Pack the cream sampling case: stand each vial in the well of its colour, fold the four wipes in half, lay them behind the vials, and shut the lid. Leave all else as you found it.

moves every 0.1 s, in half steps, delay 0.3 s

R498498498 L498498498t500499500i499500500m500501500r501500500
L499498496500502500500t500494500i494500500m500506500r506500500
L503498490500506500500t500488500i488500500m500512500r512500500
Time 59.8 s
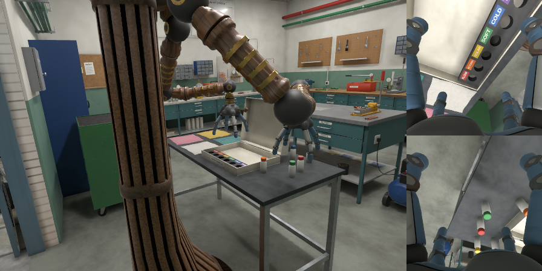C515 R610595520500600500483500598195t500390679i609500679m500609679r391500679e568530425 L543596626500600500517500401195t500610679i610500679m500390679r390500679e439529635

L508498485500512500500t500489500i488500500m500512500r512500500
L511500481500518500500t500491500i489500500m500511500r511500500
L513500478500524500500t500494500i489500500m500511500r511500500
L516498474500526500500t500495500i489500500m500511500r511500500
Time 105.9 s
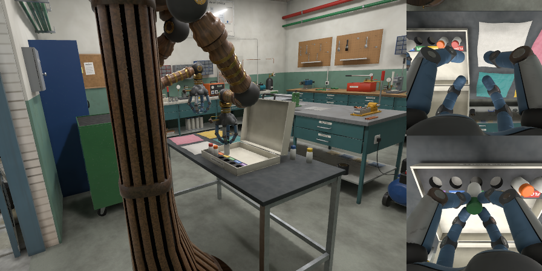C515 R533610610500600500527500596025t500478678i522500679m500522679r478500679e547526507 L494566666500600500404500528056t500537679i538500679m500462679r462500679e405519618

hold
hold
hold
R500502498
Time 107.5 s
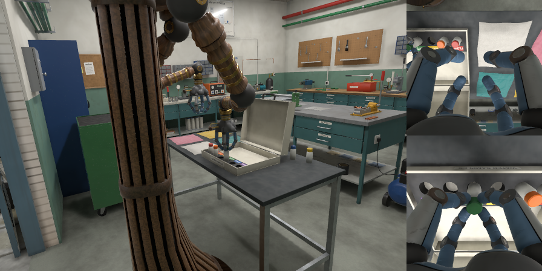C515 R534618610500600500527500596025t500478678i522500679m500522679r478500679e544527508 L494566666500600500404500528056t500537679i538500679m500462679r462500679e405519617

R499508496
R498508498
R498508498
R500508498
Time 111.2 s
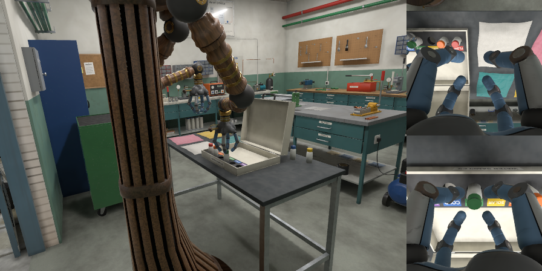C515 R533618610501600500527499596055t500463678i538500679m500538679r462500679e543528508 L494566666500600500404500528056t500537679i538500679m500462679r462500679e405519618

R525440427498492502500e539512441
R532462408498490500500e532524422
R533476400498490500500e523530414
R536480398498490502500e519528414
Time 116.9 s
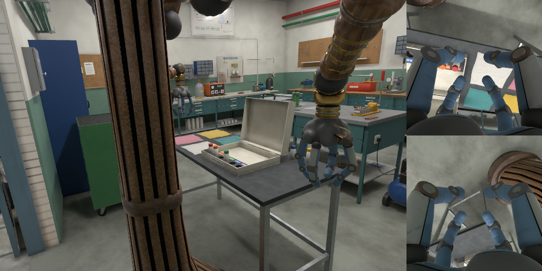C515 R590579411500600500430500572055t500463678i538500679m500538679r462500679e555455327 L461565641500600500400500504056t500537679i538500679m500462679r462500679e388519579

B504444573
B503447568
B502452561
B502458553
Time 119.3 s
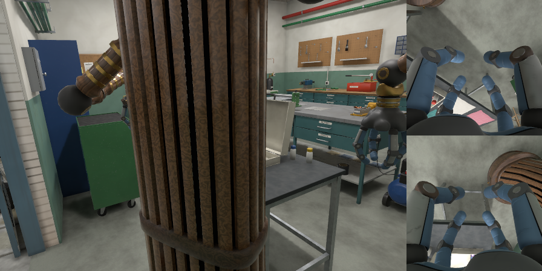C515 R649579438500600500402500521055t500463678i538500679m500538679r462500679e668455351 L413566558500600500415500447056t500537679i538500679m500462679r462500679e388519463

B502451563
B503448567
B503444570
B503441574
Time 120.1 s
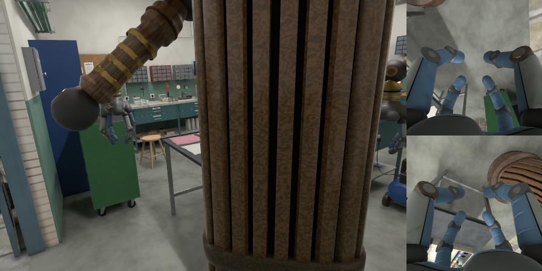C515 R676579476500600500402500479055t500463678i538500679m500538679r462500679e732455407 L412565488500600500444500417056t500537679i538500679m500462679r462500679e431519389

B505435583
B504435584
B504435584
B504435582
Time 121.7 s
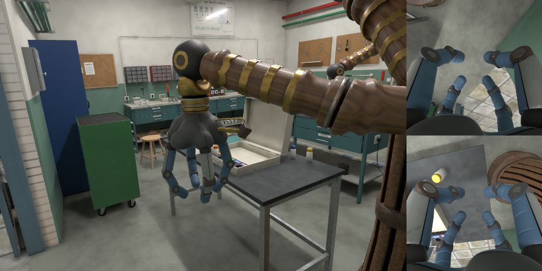C515 R674580573500600500457500410055t500463678i538500679m500538679r462500679e763455570 L502565373500600500531500405056t500537679i538500679m500462679r462500679e587519325

B501474533
B500479527
B500484520
B500489513
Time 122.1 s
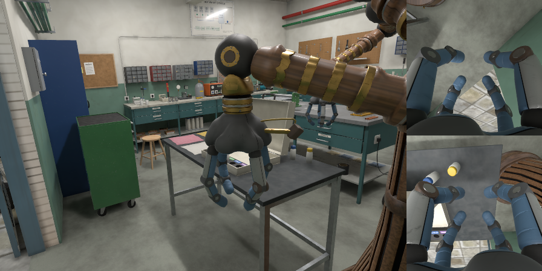C515 R666579586500600500469500405055t500463678i538500679m500538679r462500679e755455596 L522565364500600500543500410056t500537679i538500679m500462679r462500679e614519329

B500495507
hold
hold
hold
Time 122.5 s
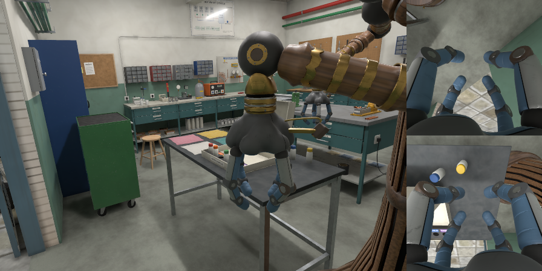C515 R662580591500600500474500403055t500463678i538500679m500538679r462500679e749455608 L530565362500600500548500412056t500537679i538500679m500462679r462500679e626519332

hold
hold
hold
R502504500 L502502500
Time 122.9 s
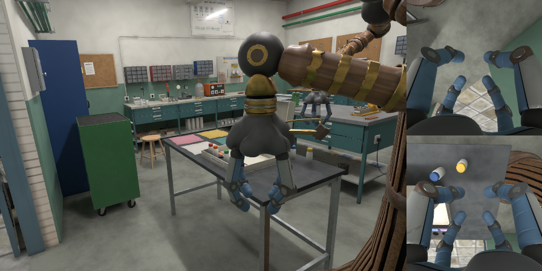C515 R661579590500600500474500403055t500463678i538500679m500538679r462500679e749455608 L530566361500600500548500412056t500537679i538500679m500462679r462500679e627519332

R500514498e500516500 L500514498e500516500
R500528498e500530500 L500530498e500532500
R500542498e500542500 L500544498e502542500
R500550498e498550500 L502552498e504544503
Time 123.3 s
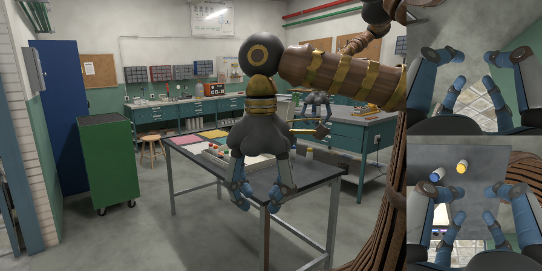C515 R662580590500600500474500403055t500463678i538500679m500538679r462500679e749455608 L530566361500600500548500412056t500537679i538500679m500462679r462500679e627519332

R502546498e500546500 L502548498e502542500
R502540500e500540500 L502540500e500540500
R502536500e500538500 L500536498e500540500
R500540498e500540500 L500540498e500540500
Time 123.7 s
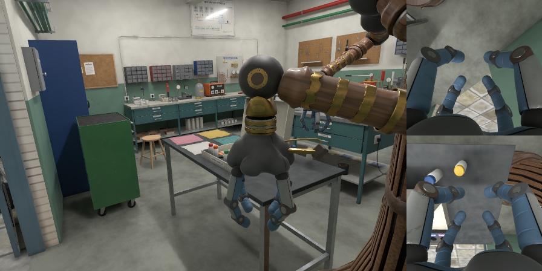C515 R662590590500600500474500403055t500463678i538500679m500538679r462500679e749464608 L530576361500600500548500412056t500537679i538500679m500462679r462500679e627527332

R500540498e500540500 L500540498e500540500
R500538500e500538500 L502538498e500540500
R502528500e502532500 L502528498e498538498
R502514498e502518500 L502514498e497526495
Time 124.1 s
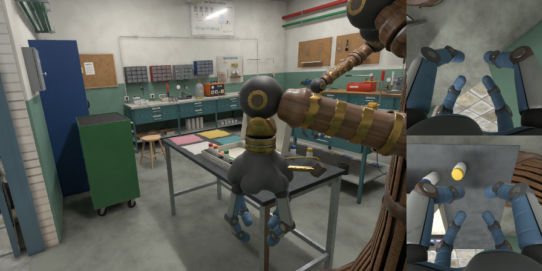C515 R662599590500600500474500403055t500463678i538500679m500538679r462500679e749473608 L530585361500600500548500412056t500537679i538500679m500462679r462500679e627536332

Le496508497
L500500500
hold
hold
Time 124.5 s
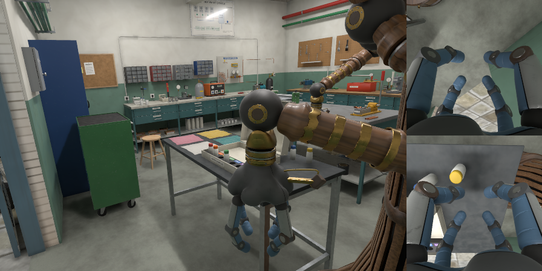C515 R662604590500600500474500403055t500463678i538500679m500538679r462500679e749480608 L530590361500600500548500412056t500537679i538500679m500462679r462500679e627544331

R501502506
R502502512
R503502521
R504504529
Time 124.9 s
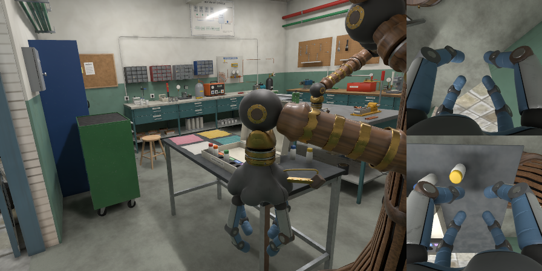C515 R662604590500600500474500403055t500463678i538500679m500538679r462500679e749480608 L530590361500600500548500412056t500537679i538500679m500462679r462500679e627544332

R505508537
R504510541
R505514537
R503520531
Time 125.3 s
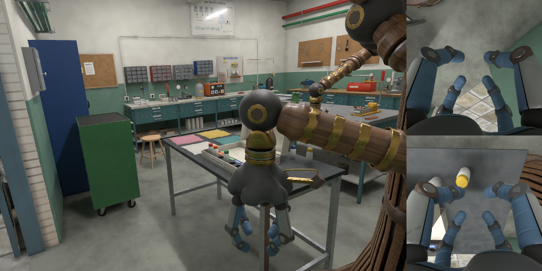C515 R662606597500600500474500403055t500463678i538500679m500538679r462500679e748478608 L530590361500600500548500412056t500537679i538500679m500462679r462500679e627544332

R501528518
R501530506
R502524500
R502516500
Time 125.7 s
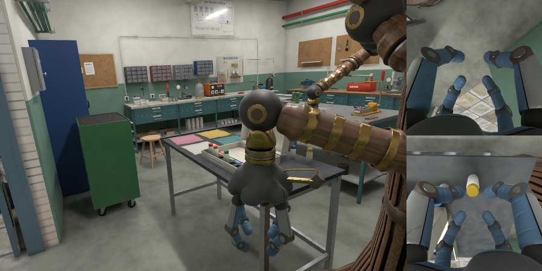C515 R663610604500600500474499403055t500463678i538500679m500538679r462500679e747479609 L530590361500600500548500412056t500537679i538500679m500462679r462500679e627544332

hold
hold
hold
R500506498t500501501i499500500m500499500r501500500
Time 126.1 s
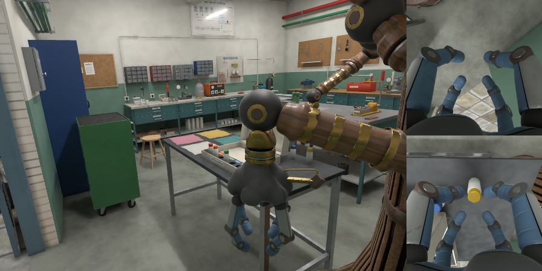C515 R663614604500600500474500403055t500463678i538500679m500538679r462500679e747482609 L530590361500600500548500412056t500537679i538500679m500462679r462500679e627544332

R500514498t500503499i494500498m500494498r506500498
R500524498t500501500i497500500m500497500r503500500 L502500498
R500530498t500502499i497500499m500497499r503500499
R500534498t500506498i492500497m500492497r508500497
R500532498t500499500i499500500m500499500r501500500
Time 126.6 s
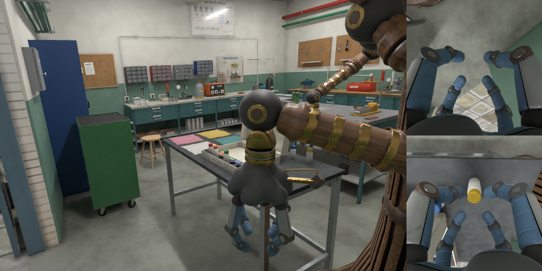C515 R663616604500600500474500403053t500464679i537500679m500537679r463500679e746484609 L530590361500600500548500412056t500537679i538500679m500462679r462500679e627544332

R500524500t500503499i494500498m500494498r506500498
R502516498t500498502i504500502m500504502r496500502
R502508498t500502499i498500499m500498499r502500499
Rt500506498i492500497m500492497r508500497
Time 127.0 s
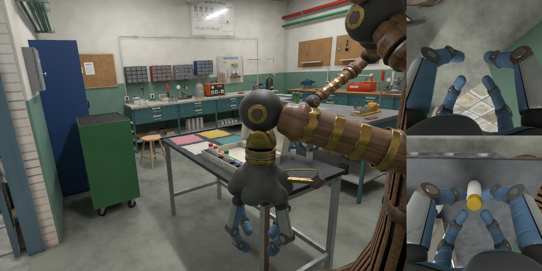C515 R663623604500600500474500403043t500468677i530500677m500530677r470500677e745490609 L530590361500600500548500412056t500537679i538500679m500462679r462500679e627544332

Rt500500501i502500501m500503501r497500501
Rr495500502
Rt500498502i504500503m500504503r496500503
Rt500504500i498500501m500498501r502500501
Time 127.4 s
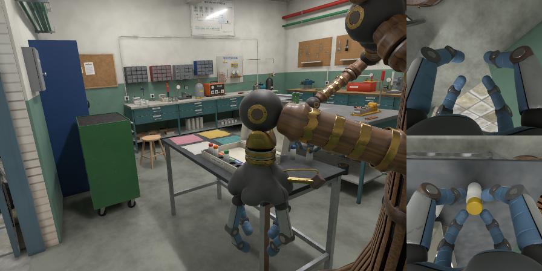C515 R663626604500600500474500403041t500469677i529500677m500529677r471500677e745491609 L530590361500600500548500412056t500537679i538500679m500462679r462500679e627544332

Rt500505500
Rt500505500i495500500m500495500r505500500
Rt500504500i495500500m500496500r504500500
Rt500505500m500496500r504500500
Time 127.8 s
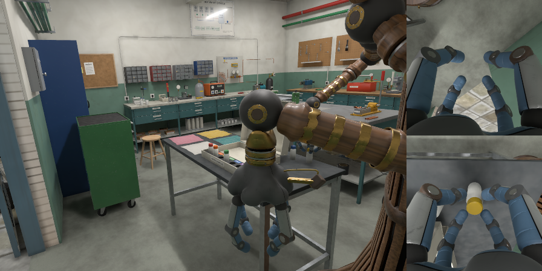C515 R663626604500600500474500403043t500469679i531500679m500531679r468500679e745491609 L530590361500600500548500412056t500537679i538500679m500462679r462500679e627544332

Rt500505500i495500500m500495500r505500500
Rt500505500i495500500r505500500
Rt500502500i495500500m500495500r505500500
Ri498500499m500498499r501500499
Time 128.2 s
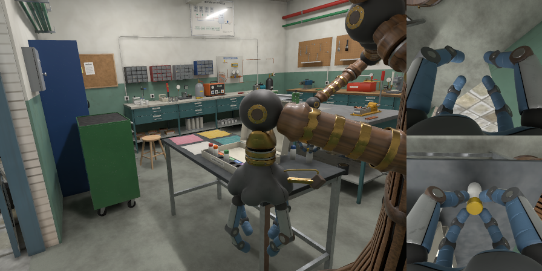C515 R663626604500600500474500403032t500475679i526500679m500526679r474500679e745491609 L530590361500600500548500412056t500537679i538500679m500462679r462500679e627544332

R500500498t500506497i492500496m500492496r508500496
Rt500510494i485500492m500485492r514500492
Rt500513493i482500490m500482490r518500490
Rr517500491
Rt500511494
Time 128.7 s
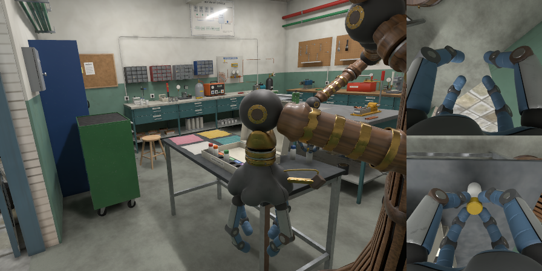C515 R663625604500600500474500403027t500477679i523500679m500524679r476500679e745491609 L530590361500600500548500412056t500537679i538500679m500462679r462500679e627544332

hold
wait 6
R502484498
R503466496
R503446494
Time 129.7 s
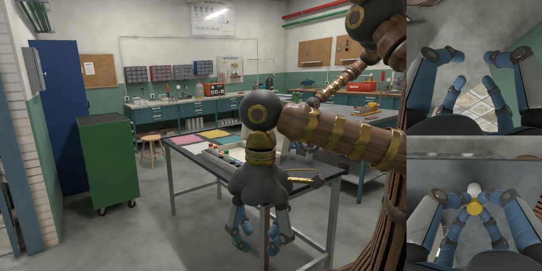C515 R662626604500600500474500403025t500479678i522500679m500523678r478500678e745491609 L530590361500600500548500412056t500537679i538500679m500462679r462500679e627544332

R499428492
R485420482
R469424465
R449444450
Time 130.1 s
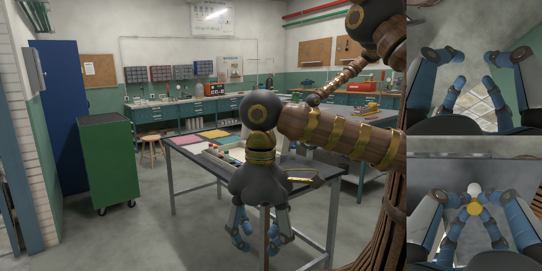C515 R663619604500600500474500403025t500479678i522500679m500523678r478500678e746486609 L530590361500600500548500412056t500537679i538500679m500462679r462500679e627544332

R434466442
R426480438
R427484436
R424484442
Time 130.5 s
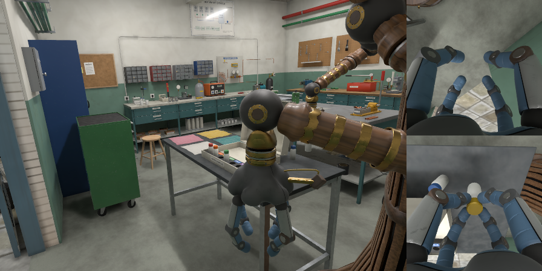C515 R656603597500600500474500403025t500479678i522500679m500523678r478500678e743478612 L530590361500600500548500412056t500537679i538500679m500462679r462500679e627544332

R419486449
R413486461
R409488472
R407490488
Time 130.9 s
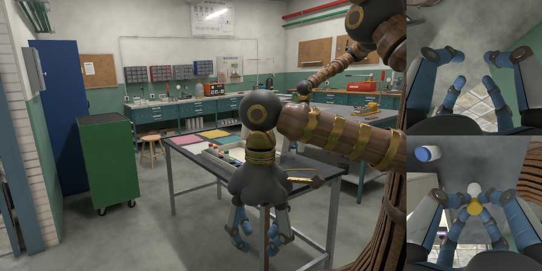C515 R639599584500600500474500403025t500479678i522500679m500523678r478500678e727486619 L530590361500600500548500412056t500537679i538500679m500462679r462500679e627544332

R406492504
R406494518
R409494527
R412496535
